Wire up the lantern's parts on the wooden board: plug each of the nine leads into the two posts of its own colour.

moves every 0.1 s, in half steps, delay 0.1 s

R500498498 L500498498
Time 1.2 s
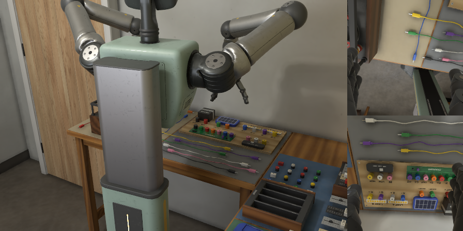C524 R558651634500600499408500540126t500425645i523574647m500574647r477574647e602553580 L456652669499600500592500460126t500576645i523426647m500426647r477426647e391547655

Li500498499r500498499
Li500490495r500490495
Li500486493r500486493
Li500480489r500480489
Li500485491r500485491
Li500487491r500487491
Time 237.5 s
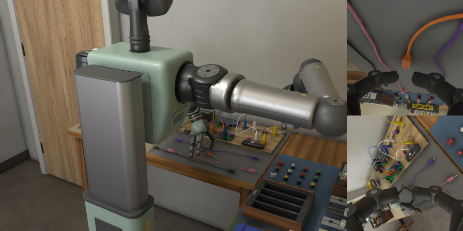C524 R600643583490571570520570432016t500482629i523603629m500516631r477598633e595596458 L534709619536584459567508574016t500518629i523398629m500484631r477397629e444607654

L494510501
L496510499
L498510498
L498510498
L498510498
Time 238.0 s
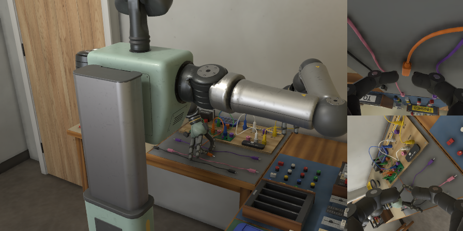C524 R600643583490571570520570432016t500482629i523603629m500516631r477598633e595596458 L534712620536584459566508574016t500518629i523398629m500484631r477397629e444609653

L498510500
L496510501
L496510501
L498510500
L496498499i500501501
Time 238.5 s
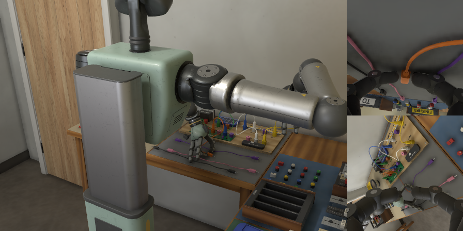C524 R600643583490571570520570432016t500482629i523603629m500516631r477598633e595596458 L534715620536584459567508574016t500517628i523397628m500484631r477397629e445610653

hold
Lt500501501
hold
hold
Li500501501
L500498500
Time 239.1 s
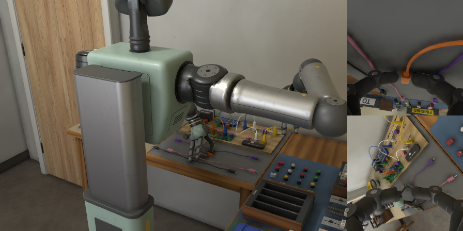C524 R600643583490571570520570432016t500482629i523603629m500516631r477598633e595596458 L533715620536584459567508574016t500517629i523398629m500484631r477397629e444610653

L504498497
Li500500501
L501498496
hold
L498500498
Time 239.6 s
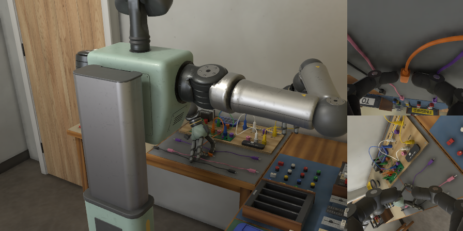C524 R600643583490571570520570432016t500482629i523603629m500516631r477598633e595596458 L534714619536584459567508574016t500518629i523398630m500484631r477397629e445610653

Li500497497
Lt500497500i500499499m500503500
Lt500495500m500505500
L498502500m500505500
Lt500496500m500505500
L496502499500500500500t500500499m500502499
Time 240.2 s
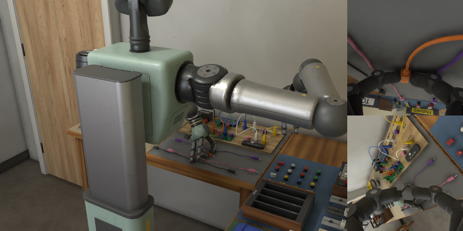C524 R600643583490571570520570432016t500482629i523603629m500516631r477598633e595596458 L535715619536584459566508574009t500514629i523398630m500488631r477397629e445610652

Lt500495496i500502501m500511493r500503503
Lt500489493i500505504m500519487r500506505
Lt500486491i500507506m500522484r500506505
Lt500487492i500509507m500521485r500506505
Lt500486492i500509507m500522485r500506505
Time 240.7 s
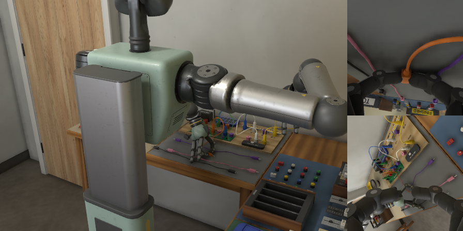C524 R600643583490571570520570432016t500482629i523603629m500516631r477598633e595596458 L534715619535584458566509574007t500514628i523400632m500489630r477403634e446610652

L500500500r500506505
L500494500t500486491i500506505r500506504
L500476500m500523484r500504503
L500448500i500506505r500503502
L498414500t500489493i500507505m500519487r500504502
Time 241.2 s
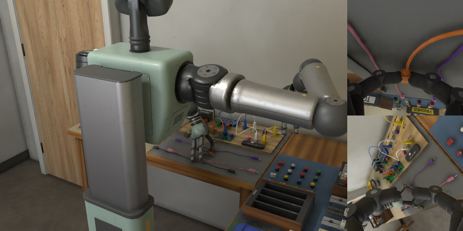C524 R600643583490571570520570431016t500482629i523603629m500516631r477598633e595596458 L534709619536584459566509574006t500513628i523406636m500489630r477410640e444607653

L498394498508504501500t500492495i500507505m500514491r500503502
L499388496527510501500t500494496i500505503m500512493r500503502e507408507
L504396501541518503500t500492495i500502501m500514491r500503502e531394494
L511408518547524504500t500494497m500511494r500501500
L520426541548528506500r500498499
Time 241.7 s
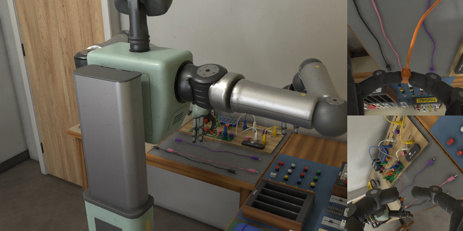C524 R600643582490571570520570432016t500482629i523603629m500516631r477598633e595596458 L536682622531593479575490566006t500513628i523416643m500489630r477416643e447583654

L528450564546530506500r500499499
L533470579544532506500r500501500
L535482583540534507500t500492496i500495497m500513492r500499499
L536484585540536507500t500491494m500515490
L536486585542538505500t500489493m500518488e552472464
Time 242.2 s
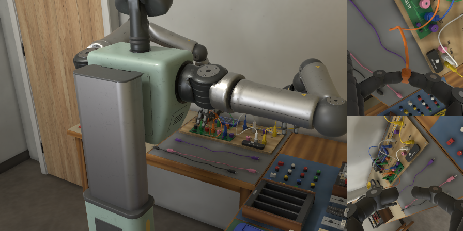C524 R600643583490571570520570431016t500482629i523603629m500516631r477598633e595596458 L545674643523597509592475531006t500513628i523414642m500490630r477417644e462569645

L535486583542538505500t500488493m500520487
L533486581544536506500t500487492m500522485
L533486581546532506500t500486491m500523484
L533488583548530507500e539520481
L533492581552528507500e531546494
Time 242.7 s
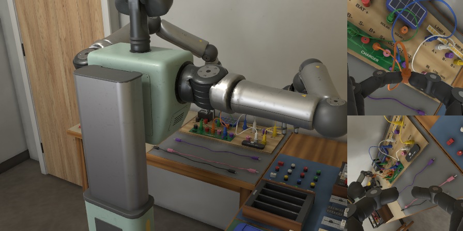C524 R600643582490571570520570432016t500482629i523603629m500516631r477598633e595596458 L556670667525588540597478488006t500513628i523412640m500490631r477416643e473567637

L530506578554524506500e528564499
L525524573556520508500e532580496
L519554558556516508500e535600492
L513578538550512507500e528618489
L504588522531506504500e511618494
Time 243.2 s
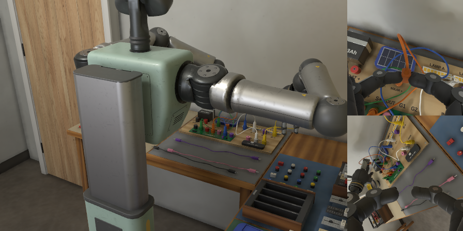C524 R600643583490571570520570431016t500482629i523603629m500516631r477598633e595596458 L564679685529562573593499464006t500513628i523412640m500490631r477416643e481589636

L498582513516502501500e501600494
L493562507
L496538501
Lt500487492m500521486
L496504499t500490495i500501501m500515491r500497498
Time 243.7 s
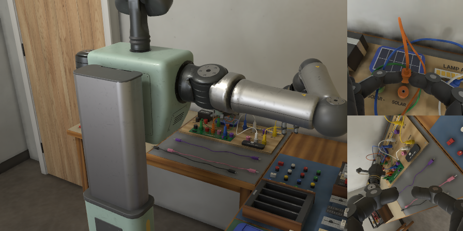C524 R600643583490571570520570432016t500482629i523603629m500516631r477598633e595596458 L564693687530557577593502463006t500513629i523412640m500490631r477416643e481604634

Lt500493496m500512493
Lr500496497
Li500499499
Lt500492496m500513493r500495497
L494510491504500497500t500490495i500500499m500516491e498518498
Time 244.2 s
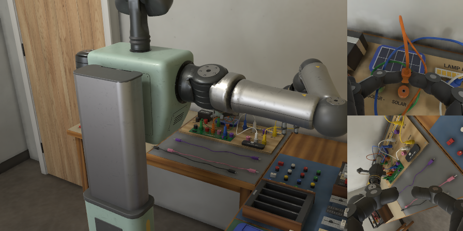C524 R600643583490571570520570432016t500482629i523603629m500516631r477598633e595596458 L564693688530557577593502463006t500514629i523413641m500490631r477416643e481604634

L491526481508500499500i500503501m500516490e495534497
L491530483506500499500t500490494i500505503e499538492
L495524495i500507503
L496524501
L496528499
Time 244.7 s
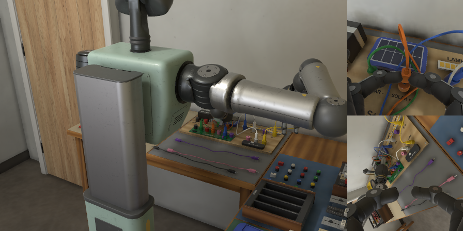C524 R600643582490571570520570432016t500482629i523603629m500516631r477598633e595596458 L563700685530554579593502463006t500513629i523420644m500490631r477412641e481611633

L496522499t500488493i500502501m500519488e497526494
Lt500486491m500522484e497518496
Lt500484490m500525482
Lt500482488m500527479
Lt500482487m500528477
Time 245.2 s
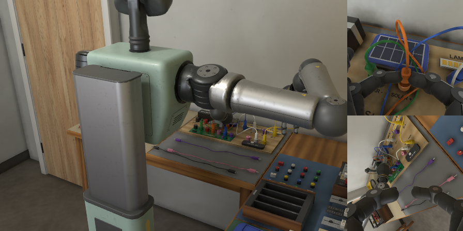C524 R600643582490571570520570432016t500482629i523603629m500516631r477598633e595595458 L563701685530554578593502463006t500513629i523422645m500489631r477412641e480613633

L496506499t500485490i500496498m500524482r500497498
L496500501t500494496i500487493m500511493r500496497
L499498504t500501500i500478486m500499499r500489492
L499496506t500503500i500481487m500496499r500491493
Lt500503501i500488491m500495500r500490492
